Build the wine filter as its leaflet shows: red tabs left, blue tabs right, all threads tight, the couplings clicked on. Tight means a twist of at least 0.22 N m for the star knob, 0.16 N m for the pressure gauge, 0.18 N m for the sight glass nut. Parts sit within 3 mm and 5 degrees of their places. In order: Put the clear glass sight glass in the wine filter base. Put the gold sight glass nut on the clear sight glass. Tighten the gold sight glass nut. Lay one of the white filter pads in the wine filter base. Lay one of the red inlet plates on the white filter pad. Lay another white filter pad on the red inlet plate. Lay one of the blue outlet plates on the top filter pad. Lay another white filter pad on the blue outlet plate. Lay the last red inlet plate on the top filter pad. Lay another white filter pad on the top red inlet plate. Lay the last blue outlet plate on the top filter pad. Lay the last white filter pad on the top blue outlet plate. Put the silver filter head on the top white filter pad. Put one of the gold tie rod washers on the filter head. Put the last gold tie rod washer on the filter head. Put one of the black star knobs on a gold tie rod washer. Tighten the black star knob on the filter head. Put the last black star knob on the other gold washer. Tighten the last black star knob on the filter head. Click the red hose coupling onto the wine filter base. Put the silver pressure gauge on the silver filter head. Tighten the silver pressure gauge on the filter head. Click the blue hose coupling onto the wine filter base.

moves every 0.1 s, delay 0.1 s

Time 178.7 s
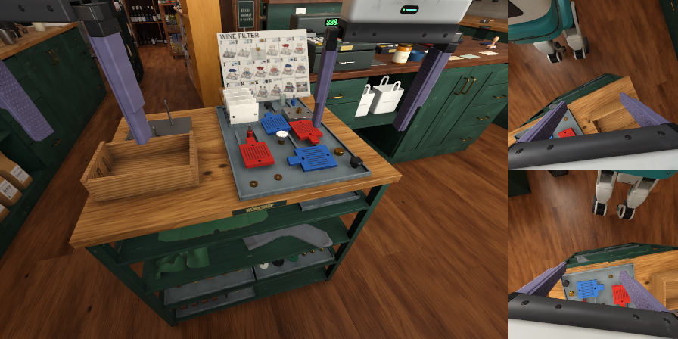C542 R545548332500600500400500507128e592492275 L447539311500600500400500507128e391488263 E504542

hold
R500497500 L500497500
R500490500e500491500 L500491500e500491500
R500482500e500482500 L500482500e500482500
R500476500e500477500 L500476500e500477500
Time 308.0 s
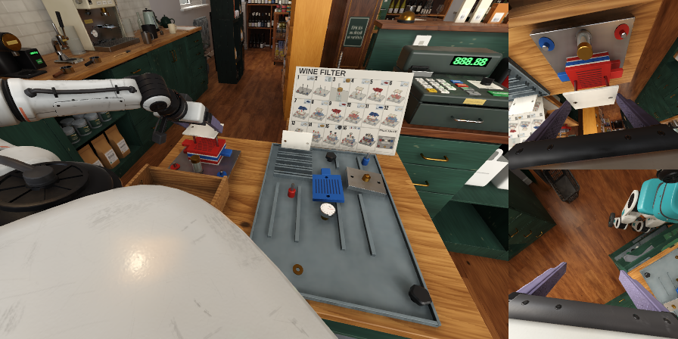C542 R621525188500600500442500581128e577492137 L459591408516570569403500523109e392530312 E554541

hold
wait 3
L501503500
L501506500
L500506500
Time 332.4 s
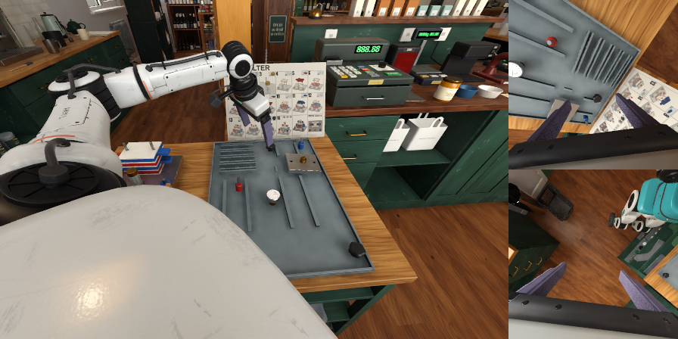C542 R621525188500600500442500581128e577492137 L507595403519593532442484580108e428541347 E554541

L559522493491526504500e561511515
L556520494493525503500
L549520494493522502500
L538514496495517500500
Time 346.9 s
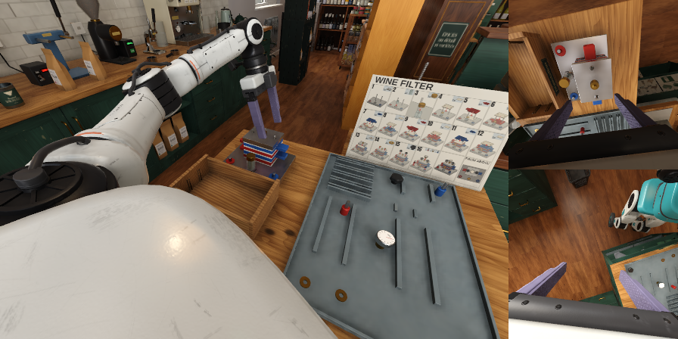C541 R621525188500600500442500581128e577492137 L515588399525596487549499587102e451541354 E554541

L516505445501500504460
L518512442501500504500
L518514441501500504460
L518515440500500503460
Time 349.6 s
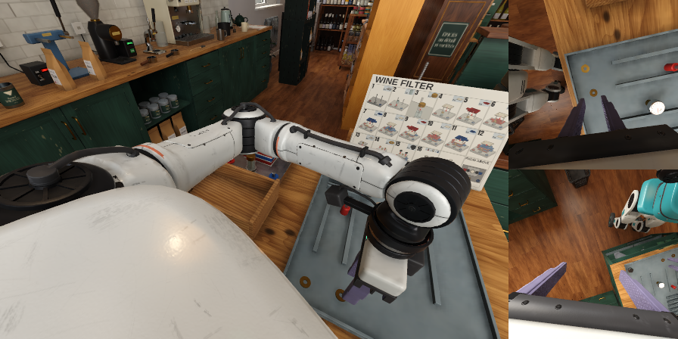C542 R621525188500600500442500581128e577492137 L547610291501600500550500586039e496555344 E554541

L500500500
hold
hold
L499513500
L498526500500500501500
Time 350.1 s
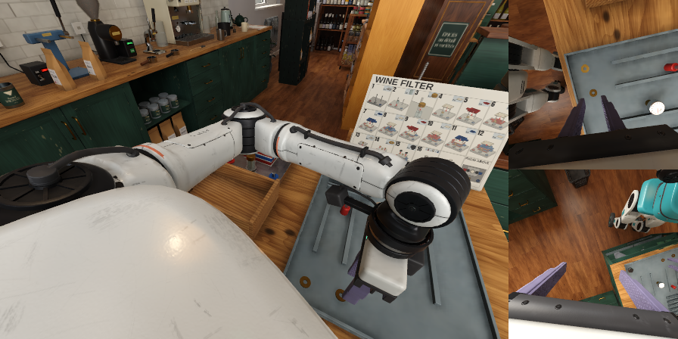C541 R621525188500600500442500581128e577492137 L548611291501600500550500586039e496555344 E554541

L498531500
L499528500
L500521500
L500513501500500500493
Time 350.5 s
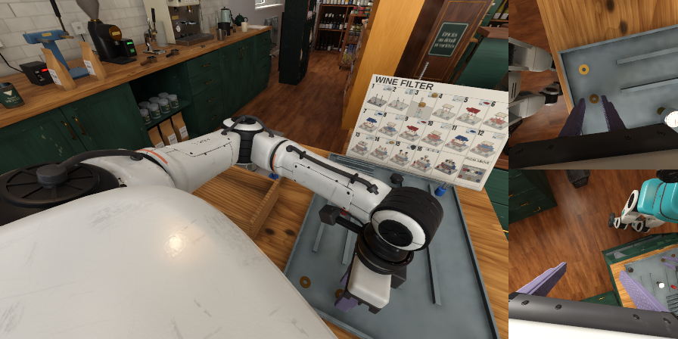C542 R621525188500600500442500581128e577492137 L547623291499600500551500586039e494561343 E554541

L501506500
hold
L500503499500500500493
hold
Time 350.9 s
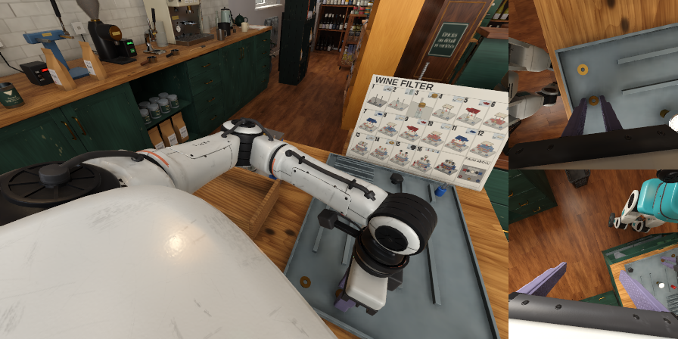C541 R621525188500600500442500581128e577492137 L547625291500600500550500586025e494562343 E554541

L499503500500500500493
hold
hold
hold
L497488507500500500493
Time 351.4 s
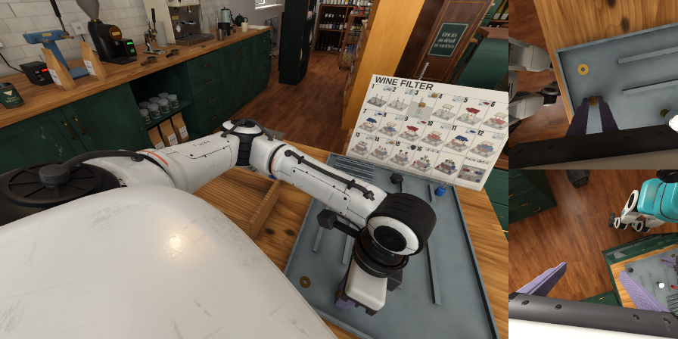C541 R621525188500600500442500581128e577492137 L547625291500600500550500586023e493562343 E554541

L493475517500500500504
L488471532
L483477544
L480481551
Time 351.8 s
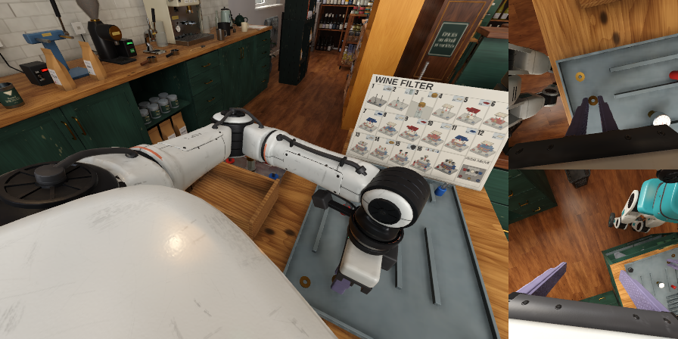C541 R621525188500600500442500581128e577492137 L544617298500600500551500586023e487558347 E554541

L479483553500501501500
L479484554
L479484555e459483506
L479484555
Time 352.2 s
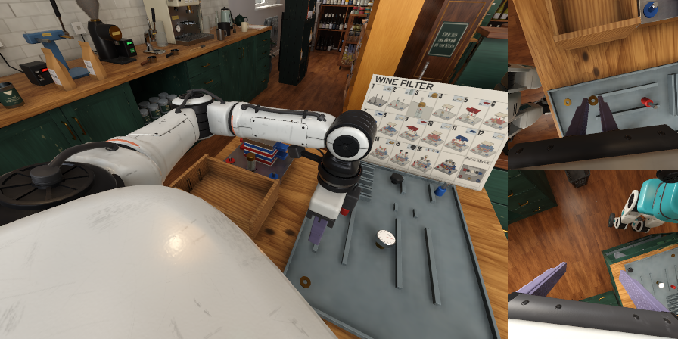C542 R621525188500600500442500581128e577492137 L535609321500600499551501586023e468551353 E554541

L479484555501501500500
L479484555
L478484554
L479484554
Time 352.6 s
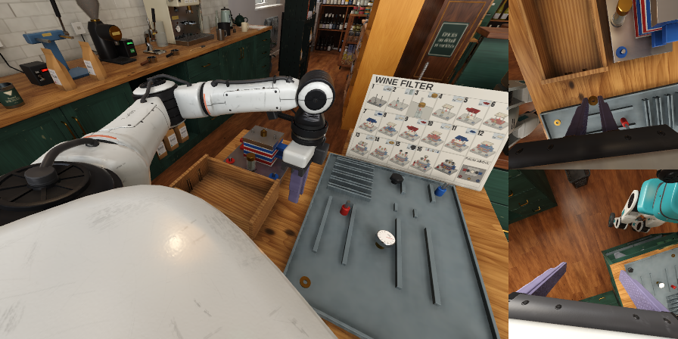C541 R621525188500600500442500581128e577492137 L526602345500600499552500585023e452546353 E554541

L479484555
L479483555
L479484555501501500500
L479484555
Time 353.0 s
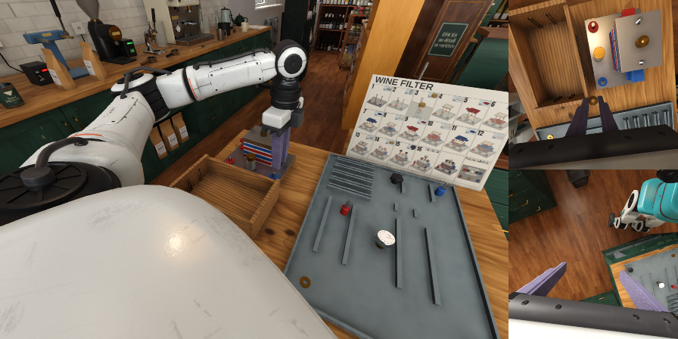C541 R621525188500600500442500581128e577492137 L517595369500600499552501585023e445543352 E554541

L479484555e505491502
L479485554
L480486554502501501500
L482493549
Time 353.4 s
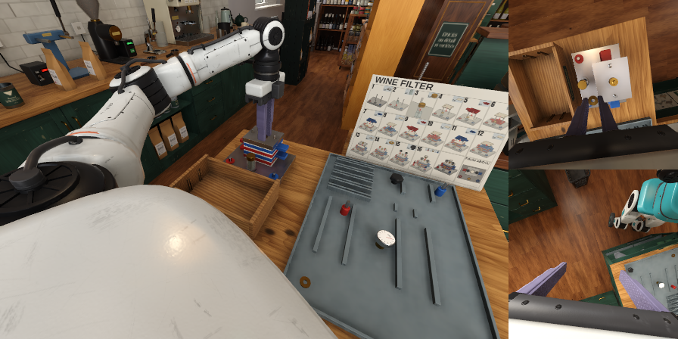C541 R621525188500600500442500581128e577492137 L508588393501600499553501585023e447540353 E554541

L485501542
L490511528
L496517514
L499513505
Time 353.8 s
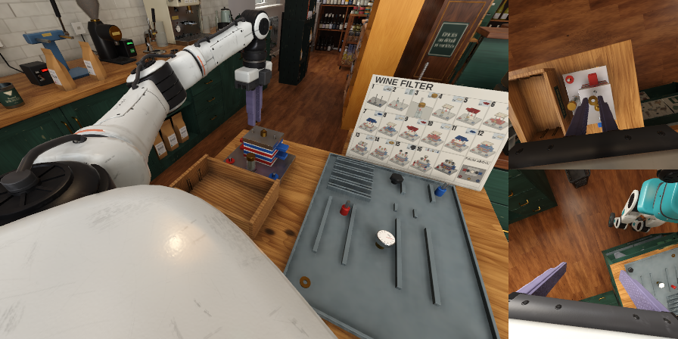C542 R621525188500600500442500581128e577492137 L501588410500600499554501584023e455538354 E554541

hold
L501500500500500500500
hold
hold
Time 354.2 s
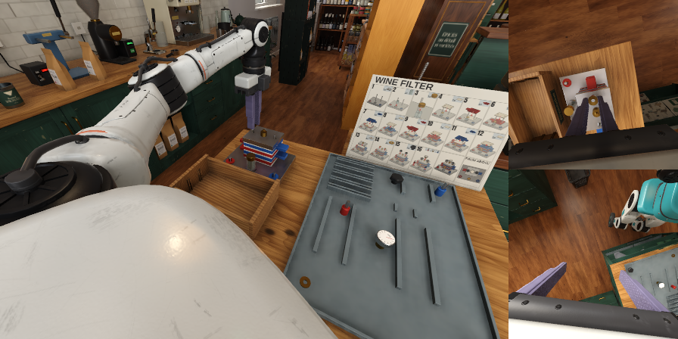C541 R621525188500600500442500581128e577492137 L500591411500600500554500584023e455539354 E554541

L500500500
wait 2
L500503500
L500507500
L500508501
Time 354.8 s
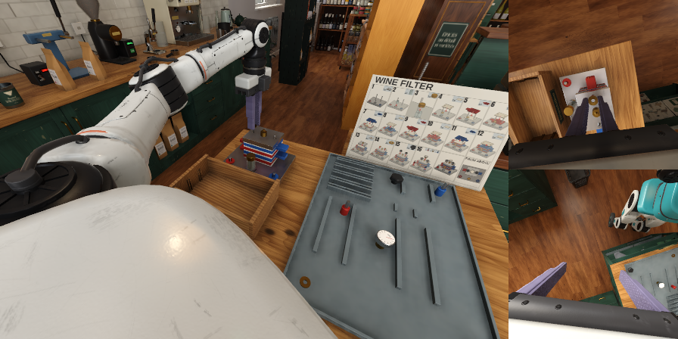C541 R621525188500600500442500581128e577492137 L501592411500600500554500584023e455540354 E554541

L500507500
L500506500
L500505500
L500505500
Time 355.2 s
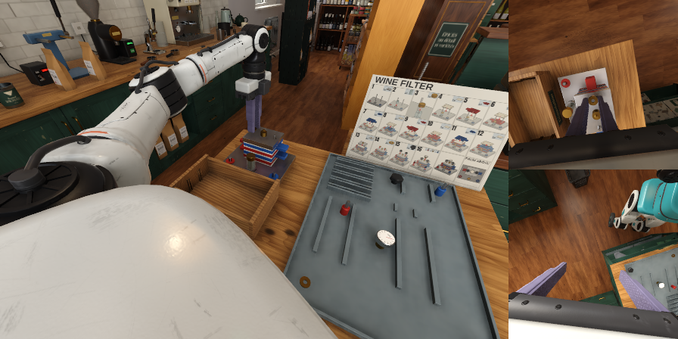C541 R621525188500600500442500581128e577492137 L501595412500600500554500584023e454541354 E554541

hold
hold
L500501501
hold
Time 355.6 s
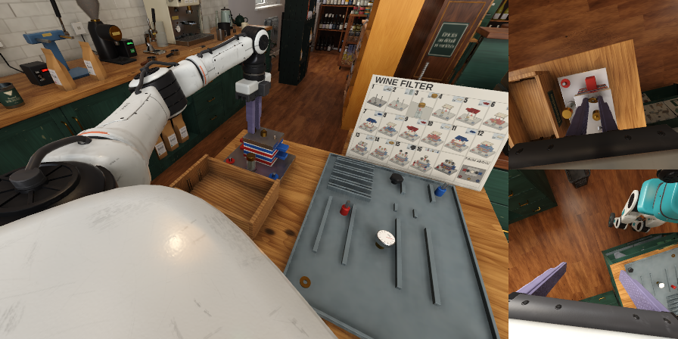C541 R621525188500600500442500581128e577492137 L501596411500600500554500584022e454541354 E554541

hold
L500504500
L500507500500500500510
L500507501
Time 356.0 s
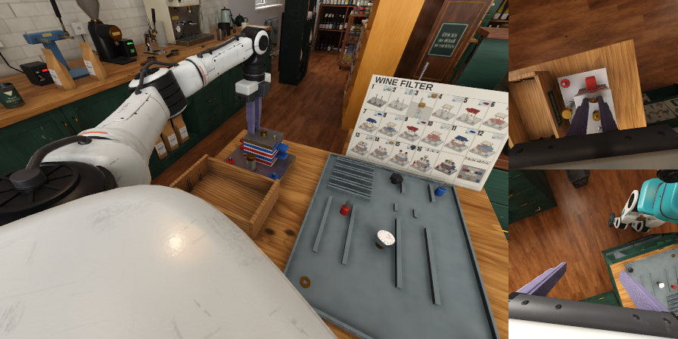C541 R621525188500600500442500581128e577492137 L501596412500600500554500584022e454541354 E554541

hold
hold
L500500499
hold
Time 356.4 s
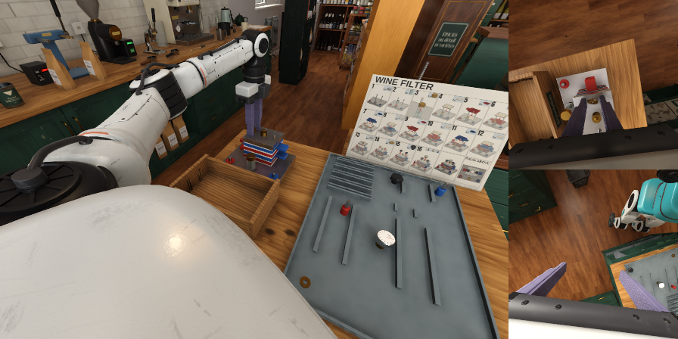C542 R621525188500600500442500581128e577492137 L501598412500600500554500584032e454542354 E554541

hold
hold
hold
L501483498
L502469492
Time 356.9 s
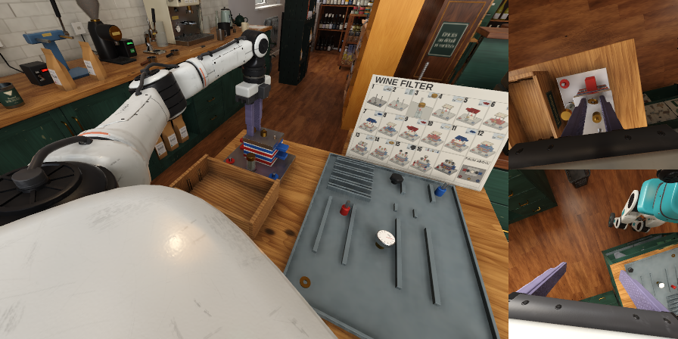C541 R621525188500600500442500581128e577492137 L500597411499600500554500584032e454542354 E554541

L507475475500498499500e484492499
L511490457500497500506
L513502447500496500500
L514509444499496500500
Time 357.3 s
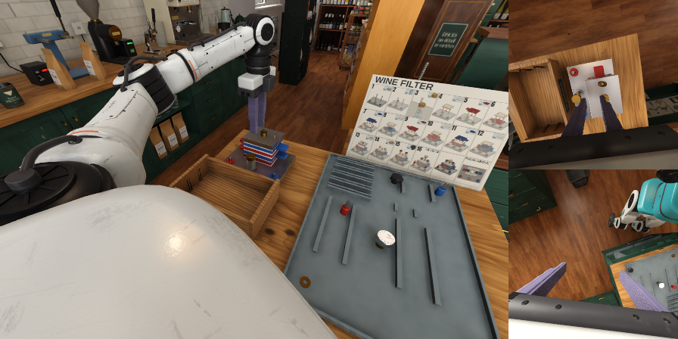C541 R621525188500600500442500581128e577492137 L504588398500600501551499586032e448539353 E554541

L514513442498496500500
L515513442498495500500
L515513442499495500500
L515513442499496500500
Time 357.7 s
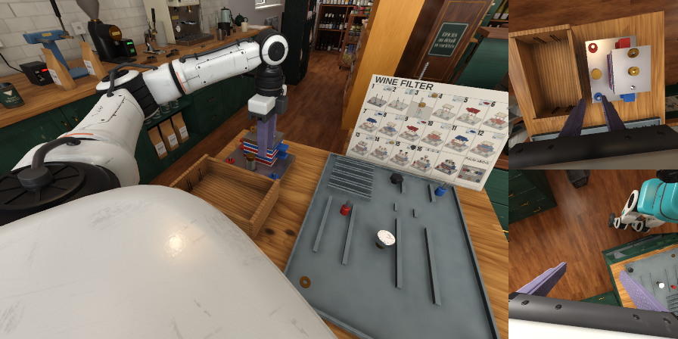C542 R621525188500600500442500581128e577492137 L510593374500600501545499589038e440542351 E554541

L514513443499496500500
L514514442498495499500e508501502
L515514442498495499500
L515513442499496500500
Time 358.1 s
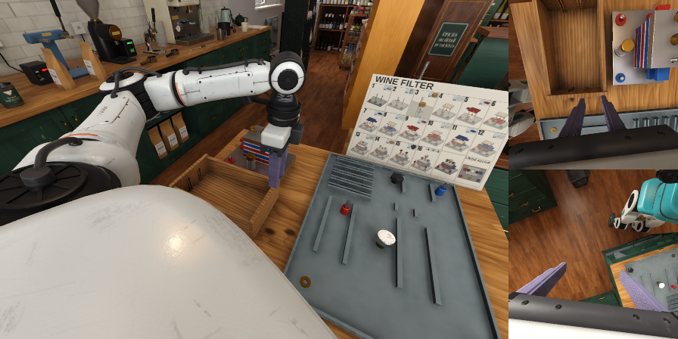C541 R621524188500600500442500581128e577491137 L516598349500600501539499592038e441542352 E554541

L515513442499496500500
L515513443499496500500
L515513443498496500500
L514513444498496500500
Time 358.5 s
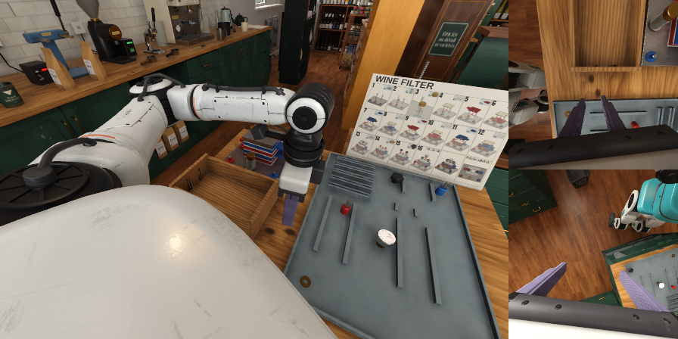C541 R621524188500600500442500581128e577491137 L522604324500600501533499594038e452546353 E554541

L513511448499496500500
L511510454499496500500
L509508465499497499500
L506505475
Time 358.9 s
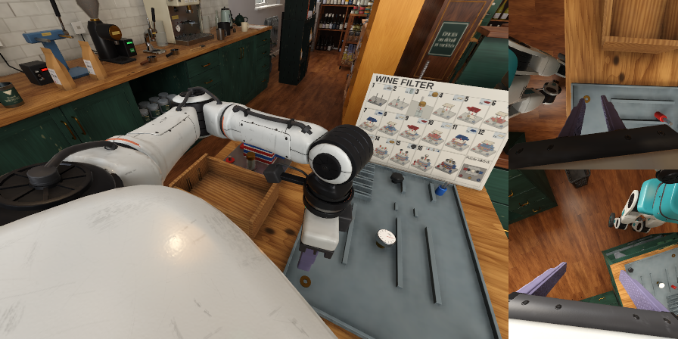C541 R621524188500600500442500581128e577491137 L528608303500600500527500596038e471551353 E554541

L503503487
L501501496
L500500499500499500500
hold
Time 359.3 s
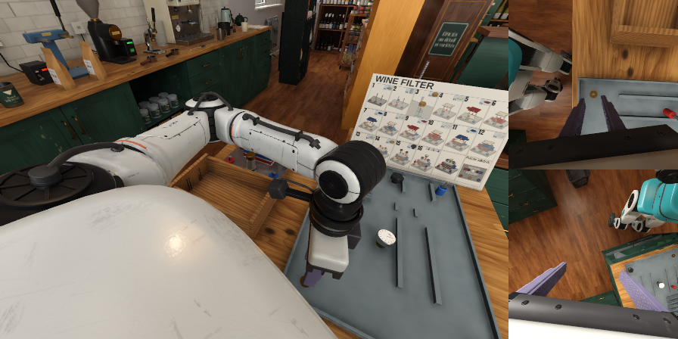C541 R621524188500600500442500581128e577491137 L529609298500600500527500596038e477553351 E554541

hold
hold
L501513501499501500500
L501527501
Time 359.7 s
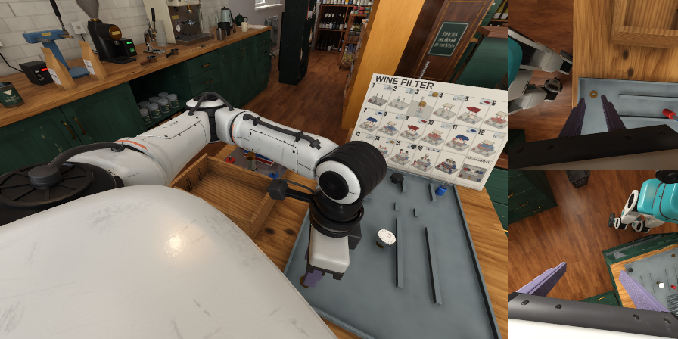C541 R621524188500600500442500581128e577491137 L529610298500600500526500597038e477553351 E554541

L500531501
L500528501
L500521500
L500513500500500500493
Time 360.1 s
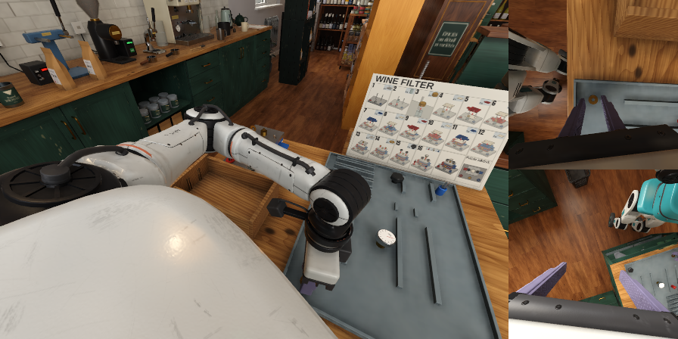C541 R621524188500600500442500581128e577491137 L529623298500600499527501596038e475559350 E554541

L500506500
hold
hold
L500502500500500500493
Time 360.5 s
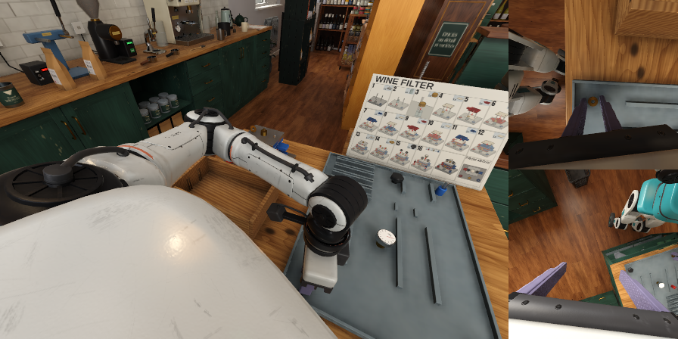C541 R621524188500600500442500581128e577491137 L529624298500600500527500596031e474560350 E554541

hold
L500502500500500500493
hold
hold
L499488507500501500500
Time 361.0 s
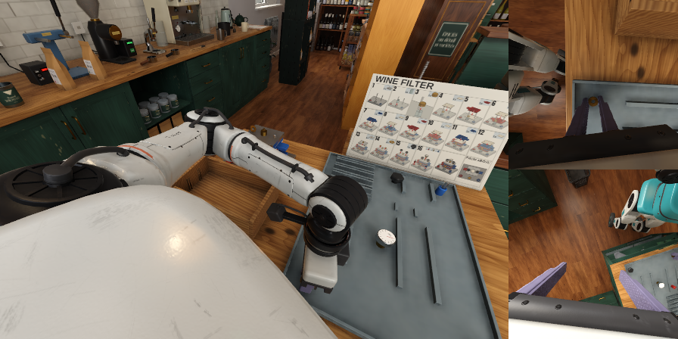C541 R621524188500600500442500581128e577491137 L529624298500600500527500596023e474560350 E554541

L498475517500502500493e489481506
L497471532500503500504
L495476545500504500500
L494481553500504501500
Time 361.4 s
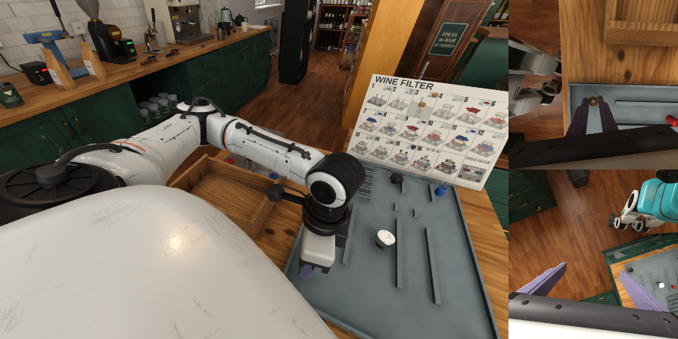C541 R621525188500600500442500581128e577492137 L528617306500600500530500596023e469554352 E554541

L494483557500504500500
L494483557500505500500
L494483557501505500500
L495483557501505500500
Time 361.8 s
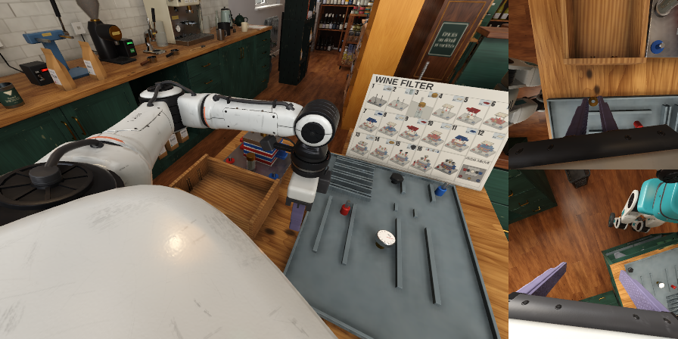C542 R621525188500600500442500581128e577492137 L526609330500600499536501593023e454548353 E554541

L495483558501505500500
L494483558501505500500
L494484557501505500500
L494484557502505500500e502491501
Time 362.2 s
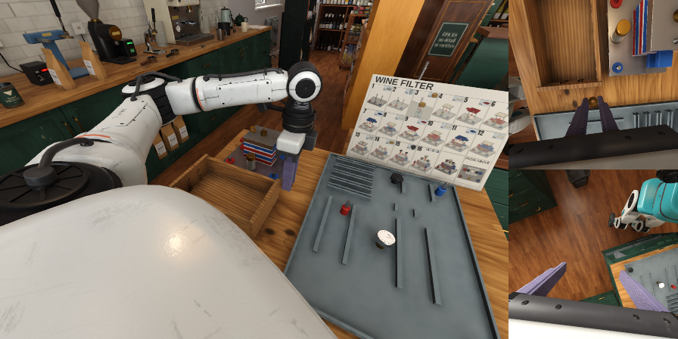C542 R621525188500600500442500581128e577492137 L523601355500600498543502590023e449545353 E554541

L494484557502505500500
L494483558502505500500
L495484557501505500500
L496486552501505501500
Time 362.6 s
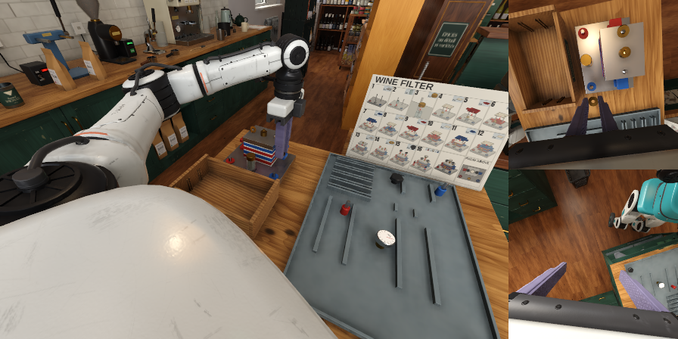C541 R621525188500600500442500581128e577492137 L520594380500600499549501587023e452542354 E554541

L496491546502504501500
L497498534502503500500
L499504522502502500500
L500505511
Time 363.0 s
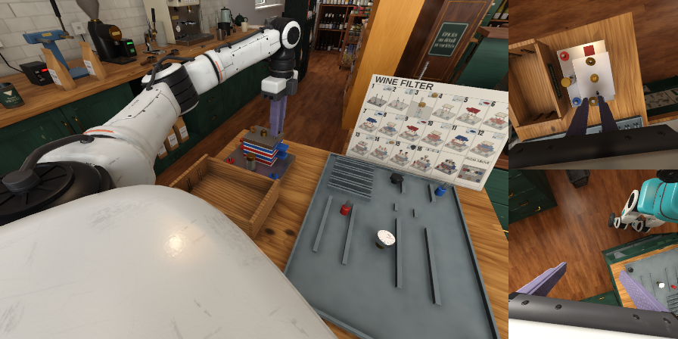C542 R621525188500600500442500581128e577492137 L518590399500600498554501584023e461539354 E554541

hold
hold
hold
hold
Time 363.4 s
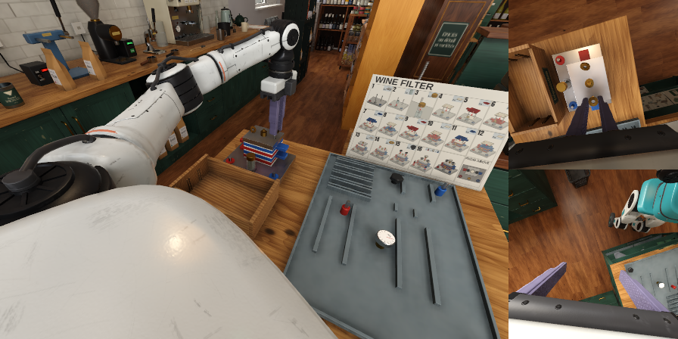C541 R621525188500600500442500581128e577492137 L518591402500600500555500583023e463539354 E554541

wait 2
L500504500
L500507500
L500508500
L500506500
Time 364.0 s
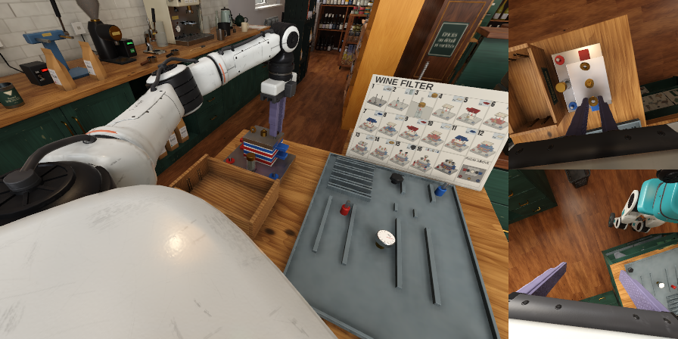C541 R621525188500600500442500581128e577492137 L518593402500600500555500583023e462540354 E554541

L500505500
L500505500
L499505500
hold
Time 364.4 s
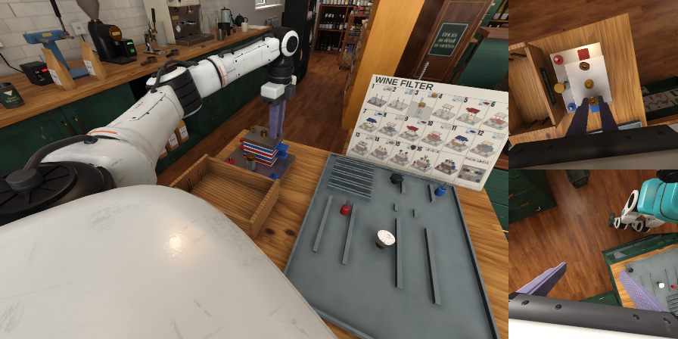C541 R621525188500600500442500581128e577492137 L518595402500600500555500583023e462541354 E554541

hold
L500505500
L500508501500500500510
L500508501
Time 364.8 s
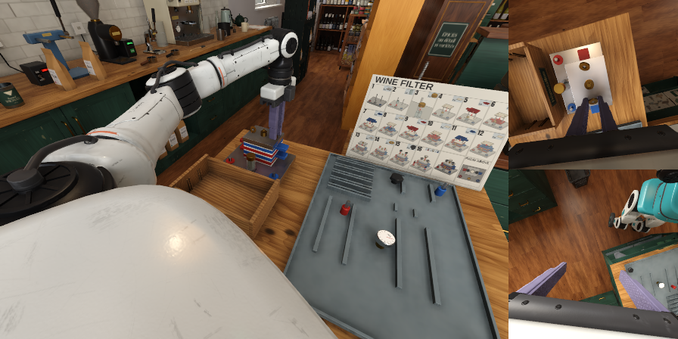C541 R621525188500600500442500581128e577492137 L518596402500600500555500583022e462541354 E554541

hold
hold
hold
hold
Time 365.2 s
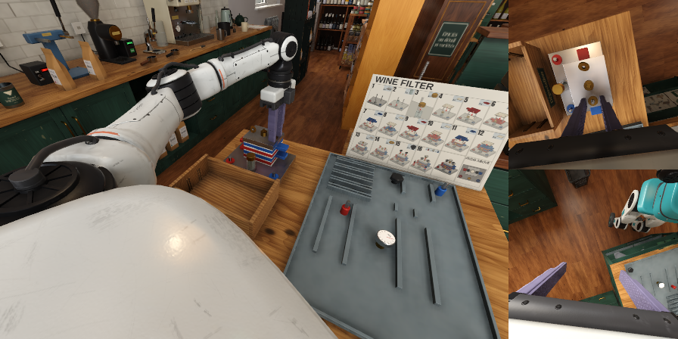C542 R621525188500600500442500581128e577492137 L518597402500600500555500584032e462542354 E554541

hold
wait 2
L500490500
L500479500
L500475500
